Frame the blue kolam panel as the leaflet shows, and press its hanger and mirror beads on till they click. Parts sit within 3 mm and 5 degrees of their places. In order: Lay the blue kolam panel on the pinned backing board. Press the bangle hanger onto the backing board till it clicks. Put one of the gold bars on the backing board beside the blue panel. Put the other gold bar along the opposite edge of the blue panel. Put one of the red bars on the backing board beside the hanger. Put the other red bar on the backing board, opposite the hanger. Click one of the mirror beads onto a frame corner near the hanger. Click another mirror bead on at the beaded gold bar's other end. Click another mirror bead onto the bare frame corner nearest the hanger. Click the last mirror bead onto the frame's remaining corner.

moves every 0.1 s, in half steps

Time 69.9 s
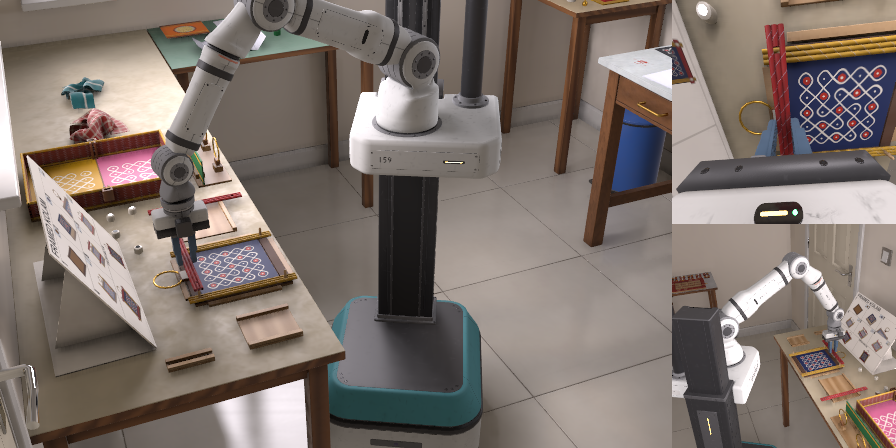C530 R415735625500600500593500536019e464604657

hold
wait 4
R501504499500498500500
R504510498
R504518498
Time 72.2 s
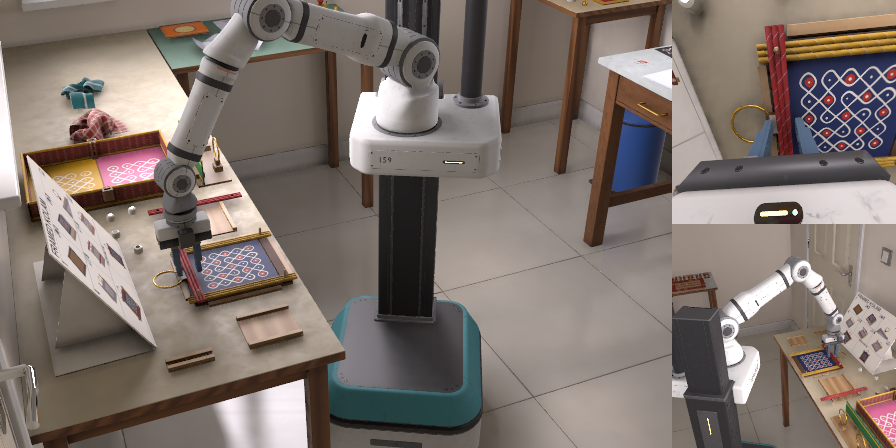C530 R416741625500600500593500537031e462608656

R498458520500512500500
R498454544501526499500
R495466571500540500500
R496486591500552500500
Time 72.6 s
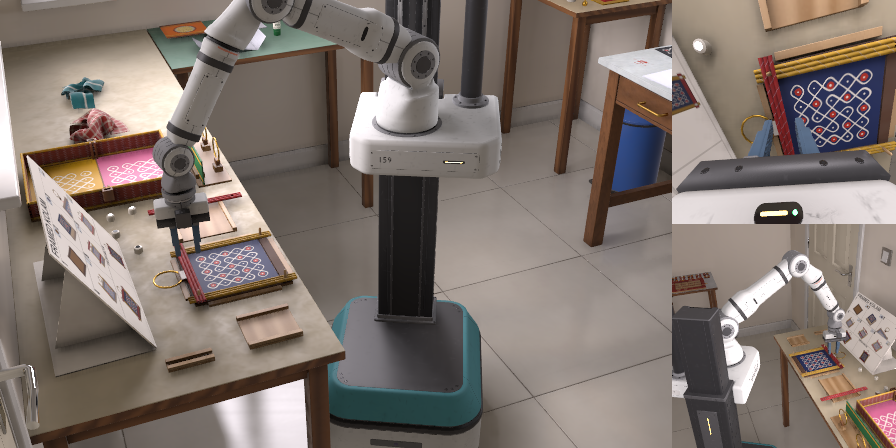C530 R415732634500600500598500520031e463600662

R496498599500556500500
R495500598503556500500
R495500598503558500500
R494500599501558501500
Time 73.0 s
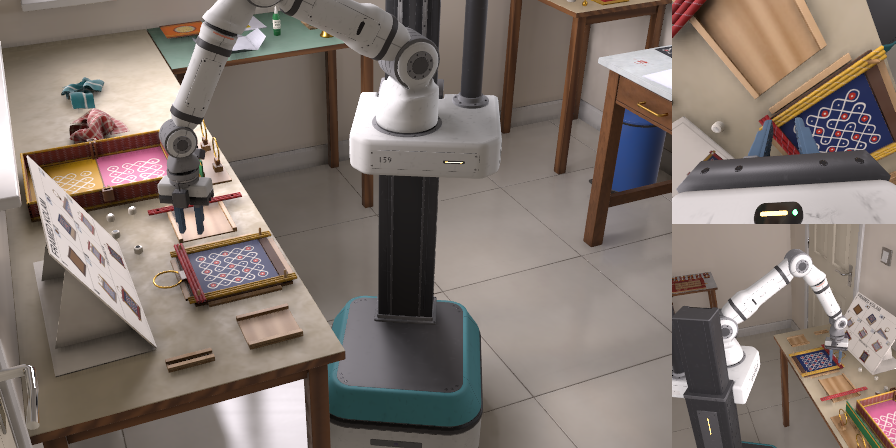C530 R414732654500600500598500478031e460596674

R495500601500558500500
R496500599500556500500
R495498598501556501500
R494498599503556500500
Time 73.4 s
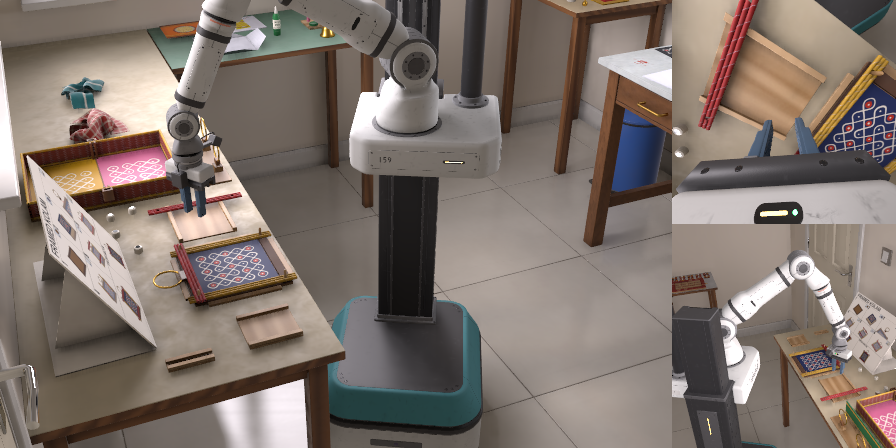C530 R413732676500600500580500440031e458594687

R494498599501556499500
R495500595500556500500
R496500585501550501500
R496500572503542500500
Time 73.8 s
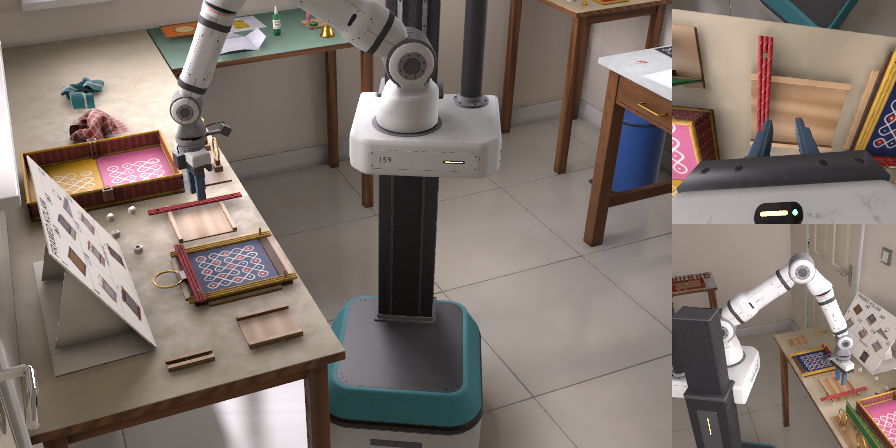C530 R411732696500600500550500413031e457593699

R497500551501530499500
R499500531500518500500
R499500513
hold
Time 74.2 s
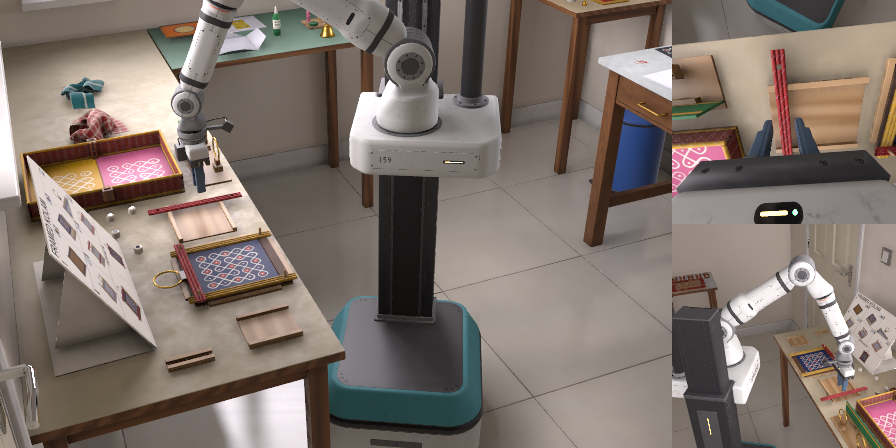C530 R411732703500600500536500407031e457593704

hold
hold
hold
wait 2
R491512498
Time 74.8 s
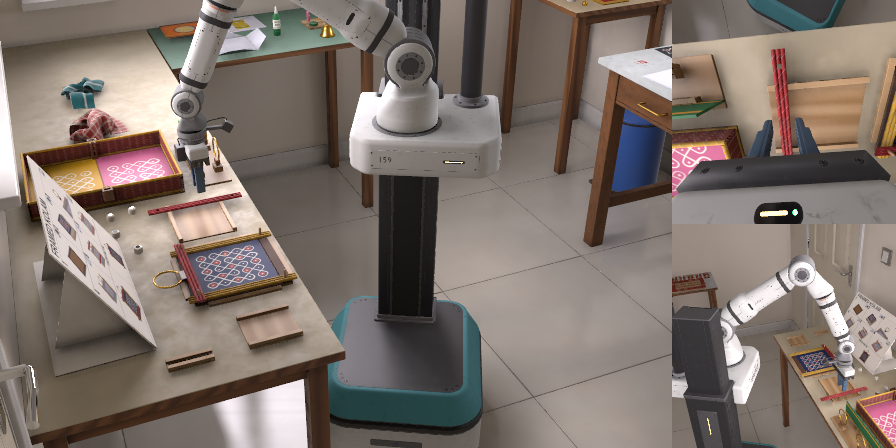C530 R411732703500600500537500407031e457593704

R486524495
R481536494
R483540495
R490536496
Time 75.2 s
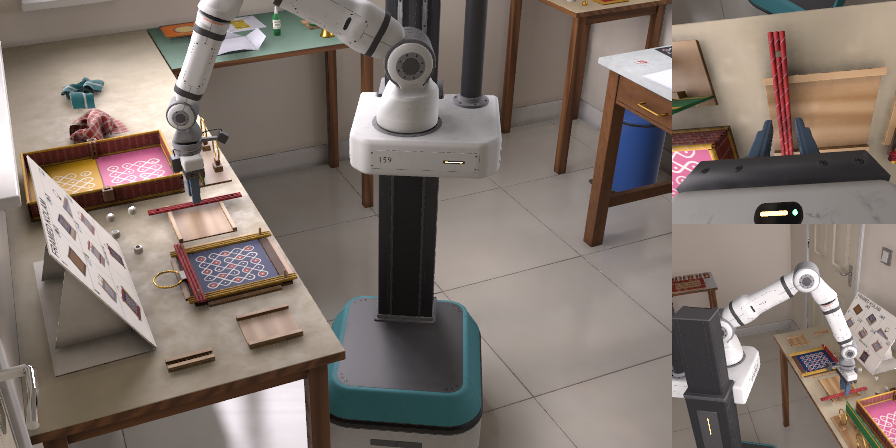C530 R407740702500600500537500407031e452600704

R497528497
R500514500
hold
hold
hold
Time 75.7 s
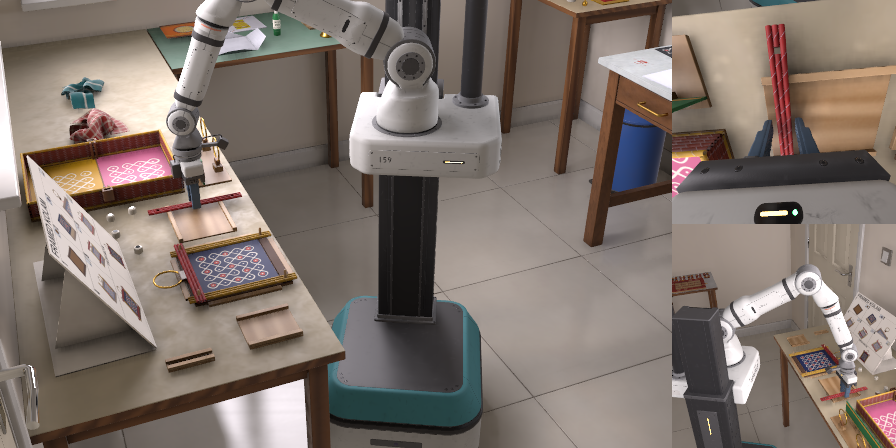C530 R407742702500600500537500407031e451603703

hold
R500500500500500500469
hold
hold
hold
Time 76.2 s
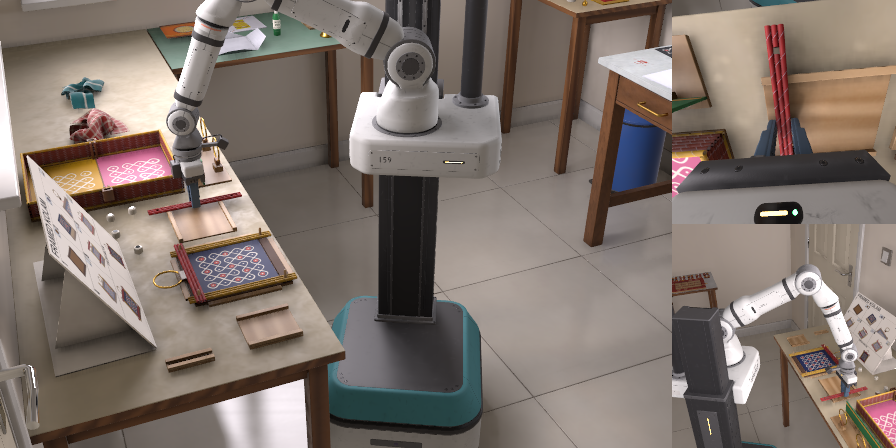C530 R407742702500600500537500407020e451603703

hold
hold
R500492500
R500480500
R508468491500494500500
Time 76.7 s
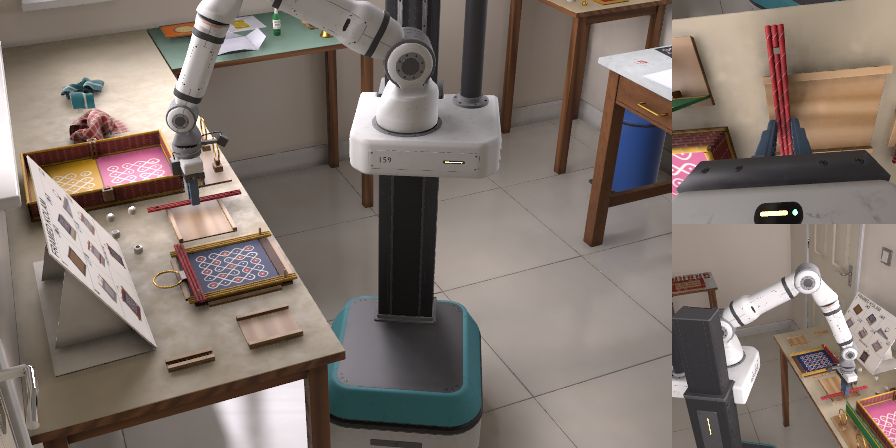C530 R407740702500600500537500407019e452601704

R523460475500482500500
R540466453500466500500
R555482436500452500500
R563496428500446500500
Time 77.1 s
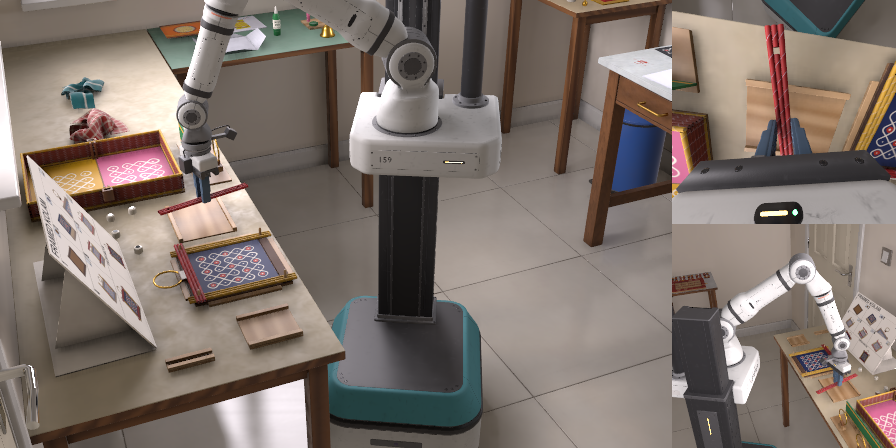C530 R416734691500600500561501421019e457594698

R566500425500444500500
R567500423499442499500
R567498423499442499500
R566500425499444499500
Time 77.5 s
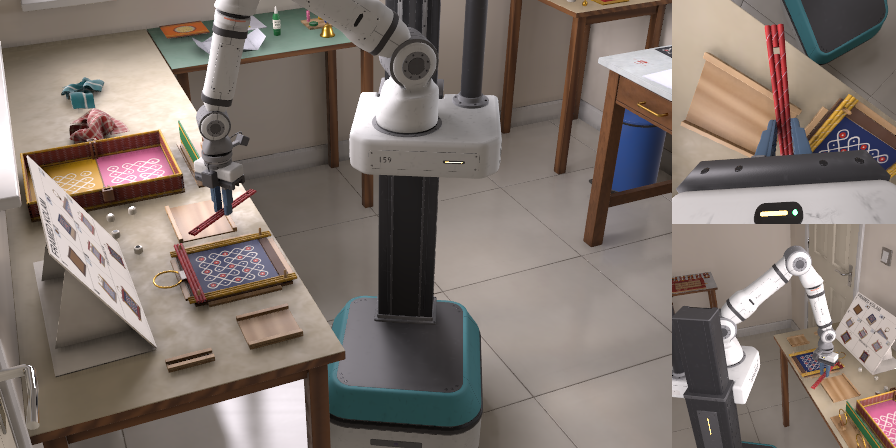C530 R431734675500600500588500453019e461590686

R566500425500444500500
R566500425500444500500
R567500423499444499500
R566500425499444499500
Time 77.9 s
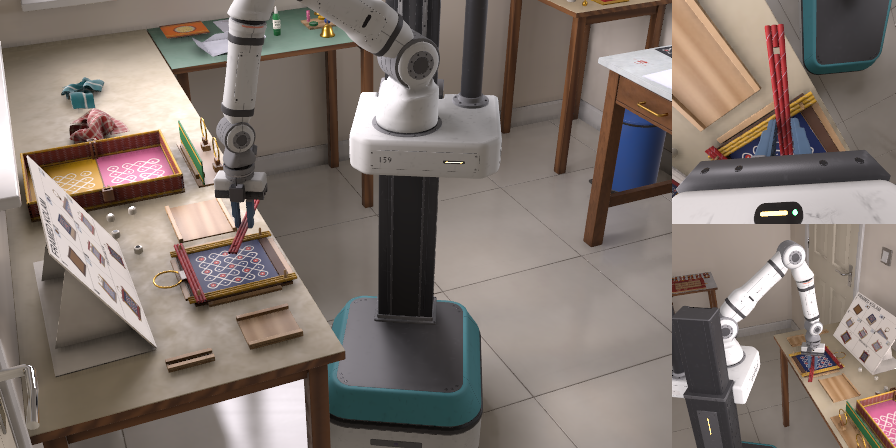C530 R445735659500600500600500492019e468588673

R566500425499444499500
R562500429500446500500
R554500438500454500500
R540498453499466499500
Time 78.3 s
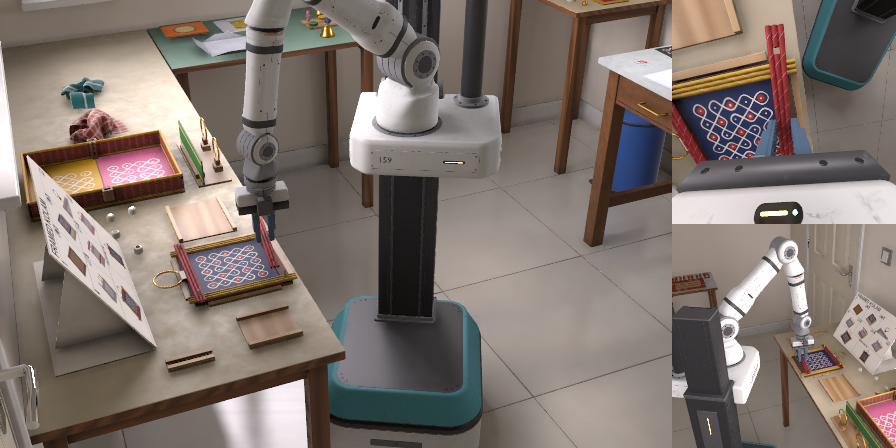C530 R457735645499600500596501529019e475587660

R527498470499478499500
R513500485500488500500
R505500494500494500500
R501500499
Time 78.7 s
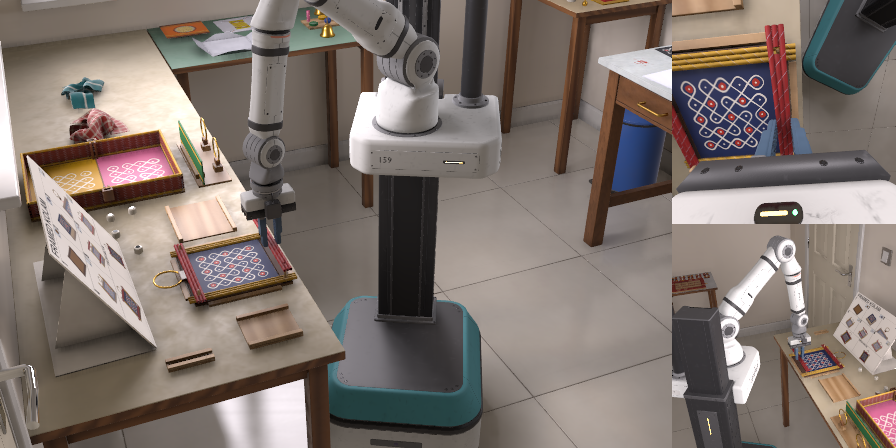C530 R460734642500600500593500537019e478587657

hold
hold
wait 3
R501506501
R503512503
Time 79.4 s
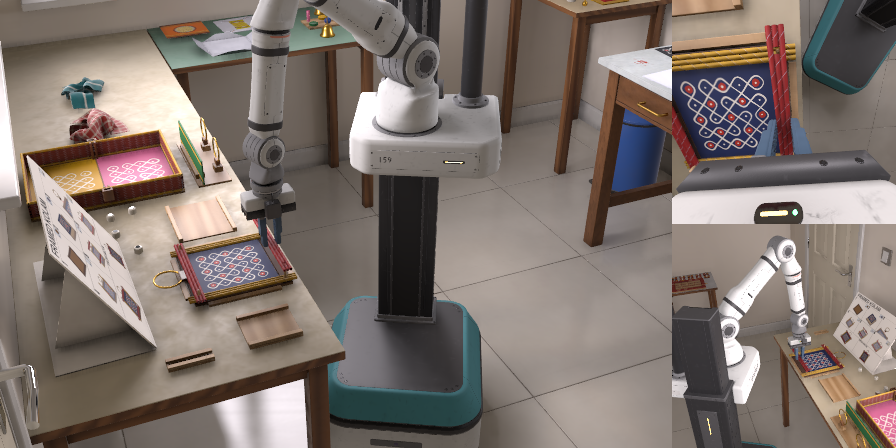C530 R460735642500600500593500536019e478587657

R501522501
R500526500
R500528500
R500524500
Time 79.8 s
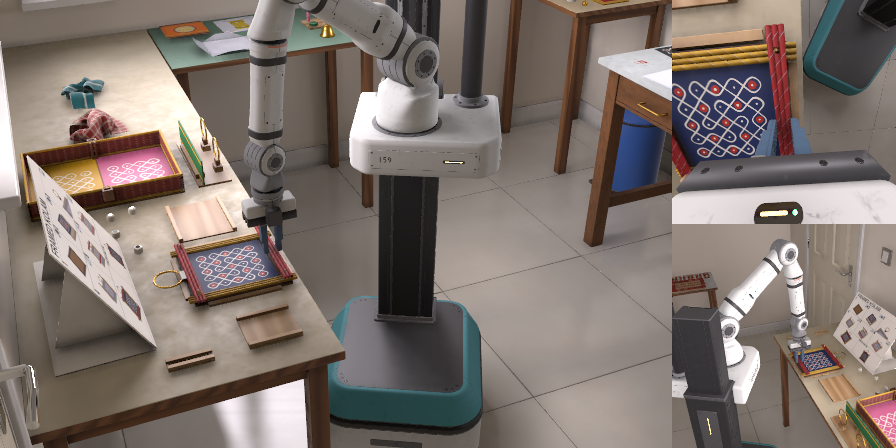C530 R460740642500600500593500537019e475591655

R501514501
hold
hold
R500500500500500500512
